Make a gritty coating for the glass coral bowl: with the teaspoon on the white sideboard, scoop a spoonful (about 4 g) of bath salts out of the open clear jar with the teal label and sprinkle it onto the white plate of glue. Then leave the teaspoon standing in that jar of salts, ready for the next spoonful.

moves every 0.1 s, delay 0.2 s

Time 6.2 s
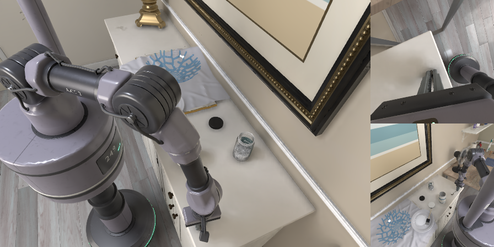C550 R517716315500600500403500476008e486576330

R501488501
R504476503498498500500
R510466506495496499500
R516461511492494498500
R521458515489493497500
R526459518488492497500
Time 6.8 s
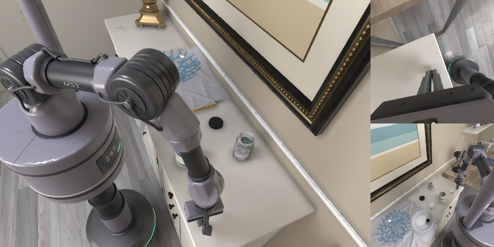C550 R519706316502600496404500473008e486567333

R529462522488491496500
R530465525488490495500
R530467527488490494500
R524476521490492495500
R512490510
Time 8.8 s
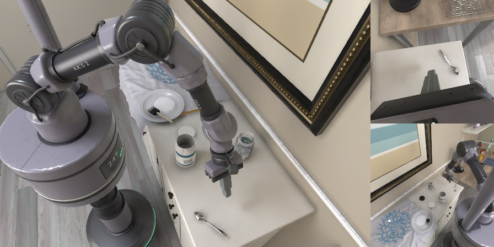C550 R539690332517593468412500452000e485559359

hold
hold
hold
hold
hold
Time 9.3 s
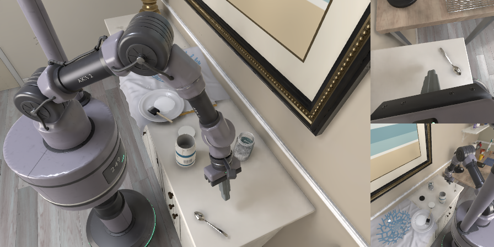C550 R539696332518593468412500452000e484565359

R505501498501500498520
R512503496502499496500
R523504492504499492500
R532505488506499488500
R537505485508498486500
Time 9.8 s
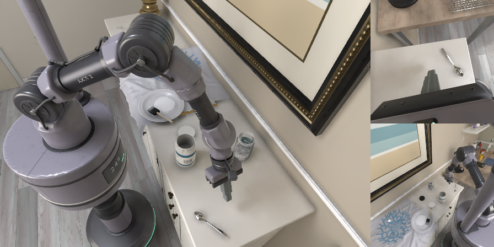C550 R542696332520593470413503451004e485566358

R540504484509497485500
R539502483510496484500
R537499482511496483500
R534497482511496484500
R530497482511495485500
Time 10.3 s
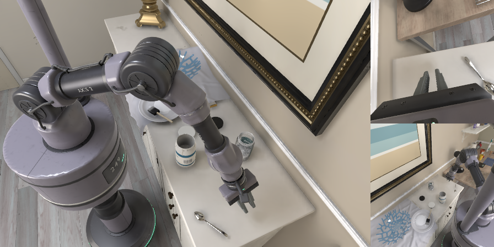C550 R560699324543589485419531451020e486574347

R524496483512494485500
R519495483513494486500
R512495484513493487500
R505496485513492488500
R497497486513491488500
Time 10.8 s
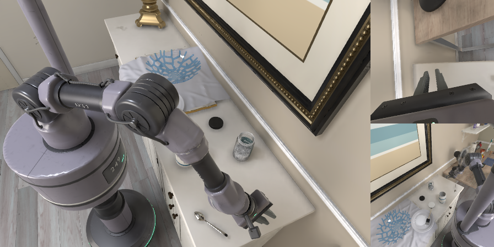C550 R575698315566575507435561455020e485584332

R489498487514490489500
R481500487514488491500
R473503488513487493500
R464506490513487495500
R456509492513486497500
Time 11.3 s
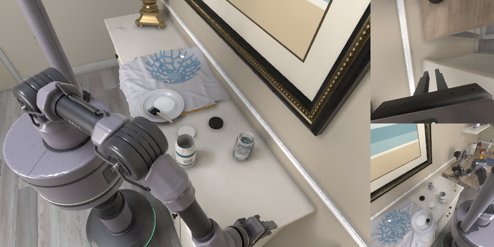C550 R572696308574556536456582463020e478598316

R451514494512486499500
R449517496510486500500
R453518498508488501500
R460518500507490502500
R472514502505493502500
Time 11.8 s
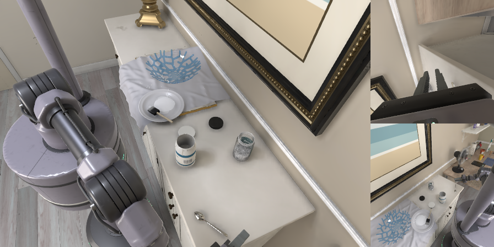C550 R548702303565543563468590472020e467617303

R483510502502496501500
R492505501501498500500
hold
hold
hold
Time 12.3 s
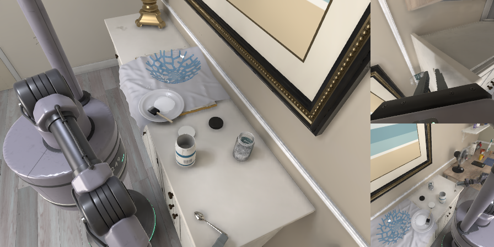C550 R535708303557539573469592475020e461628300

hold
R501501502
R503503504
R505505506
R506505507
R506505508
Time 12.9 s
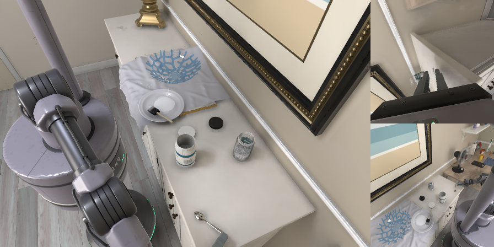C550 R536709304556539573469592475020e462628301

R506504509
R505502507
R504501505
hold
hold
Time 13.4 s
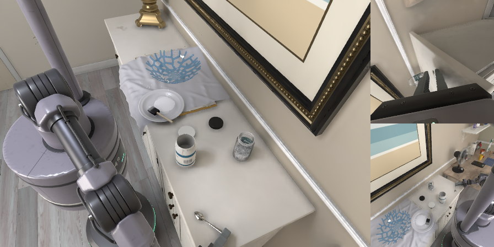C550 R539711308556539573469592475020e464629303

hold
R502501502499499498500
R502500503497498497480
R502500502
R501500500499499499500
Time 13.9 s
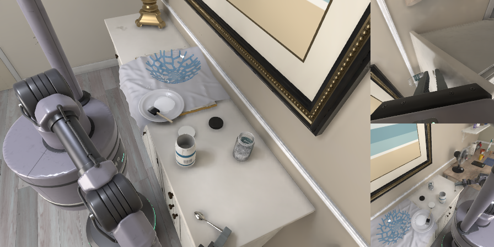C550 R539711309556539573471592473020e464629303

hold
R500500500
hold
hold
hold
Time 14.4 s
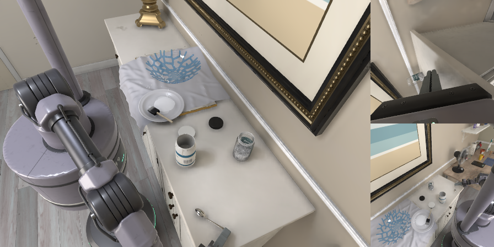C550 R540711309556539573473592472002e464629303

R500494500
R500487501
R500479502499499497500
R501472505498497492500
R502468507496495488500
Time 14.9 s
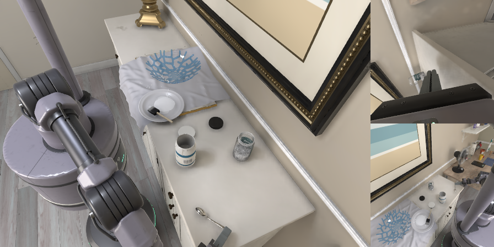C550 R540707310556539573473592471002e465625303

R502467510495494485500
R503467513495493483500
R504468515495493483500
R504469517495493483500
R504470519495493483500
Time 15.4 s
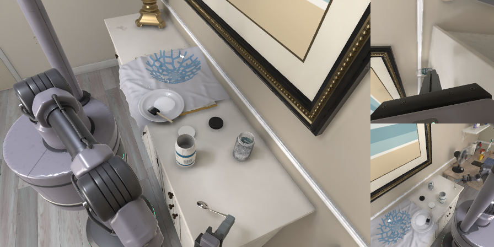C550 R541690315559531575501592461002e467609302

R505471521495493483500
R505472522495493483500
R505473524495493483500
R506474526495493483500
R506475528495494483500
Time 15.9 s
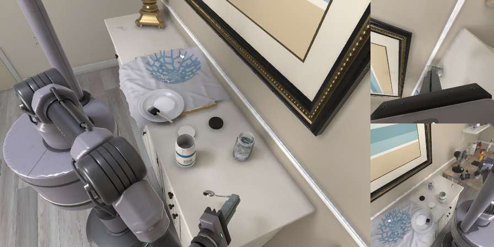C550 R544674326557521579534582454002e470598306

R506476529495494483500
R506478530495493483500
R507480530495493483500
R507482532495494483500
R507482533494494483500
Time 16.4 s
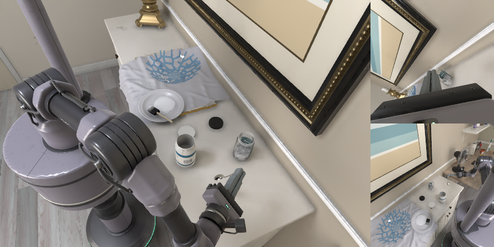C550 R547661342552512584563561452002e475589313

R506484534494493483500
R507486534495493483500
R507489534495494484500
R507491535495494483500
R507493536494494483500
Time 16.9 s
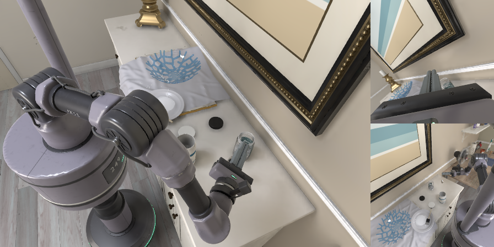C550 R551652360545505589584531456002e480584323

R508494535494494483500
R507496535495494484500
R507499535495494484500
R507501531495495485500
R505502527496496487500
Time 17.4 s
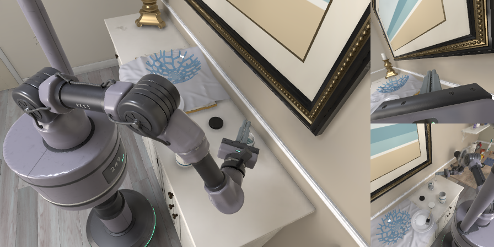C550 R555649380535502594594498465002e486584334

R504502520497497492500
R503502513
R501502507
hold
hold
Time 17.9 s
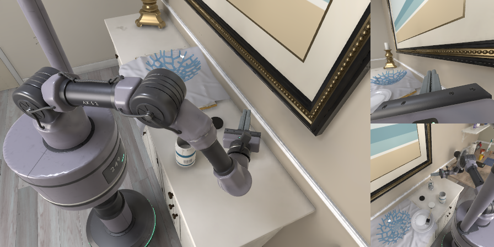C550 R558650392530502596594481471002e490586342

hold
R500508500
R499518500
R499525500
R499529500500501501500
R498532500501501502500
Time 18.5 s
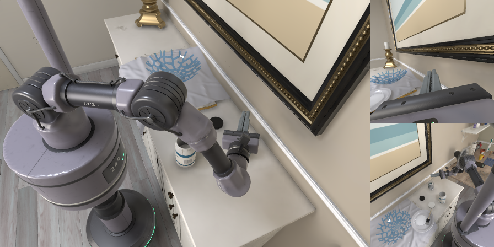C550 R557654392530502596594482471002e490590342

R498532500501500503500
R500529500501500504500
R502524500501501504500
R504519499501501504500
R505515498501500504500
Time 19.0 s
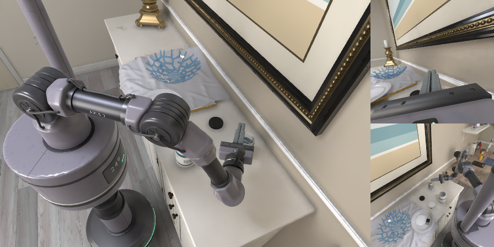C550 R557670392529502596595486471002e492605341

R506512498
R506510498
R505508498499501498500
R505506498498501496500
R504503499497500494500
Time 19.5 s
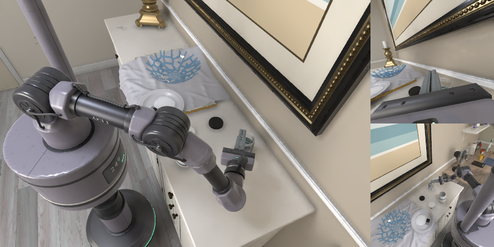C550 R559678391529502596595491471002e492615341

R503502499497500494500
R501500499498500493500
R500498500498500492500
R499496501497500492500
R497495501497500492500
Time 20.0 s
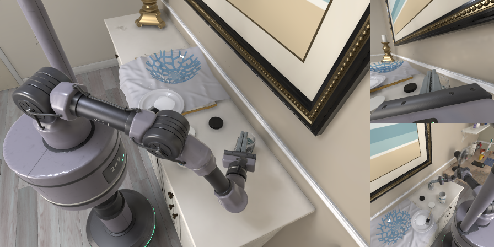C550 R561680391530502595594480471002e492617341

R495495502497500492500
R494495502497500491500
R493497502497500491500
R492497502497500490500
R491497503496499490500
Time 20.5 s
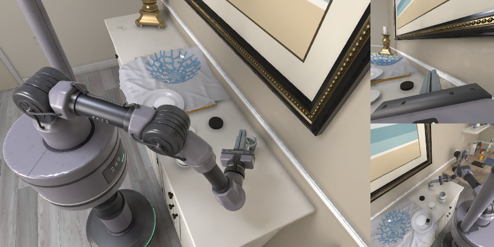C550 R559678391531503595589464472002e492612341

R492497503496499489500
R491498503496500488500
R491499504496500488500
R491499504496499487500
R491500503495499487500
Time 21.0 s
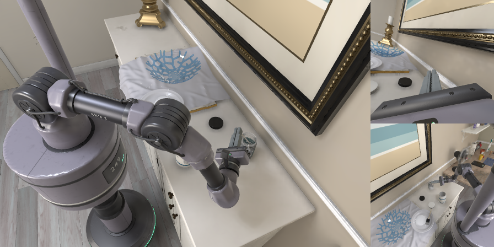C550 R555676393532503595580445475002e492607341

R491501503495500486500
R490501503495500486500
R490502504495500486500
R490503503495500487500
R490502503496499488500
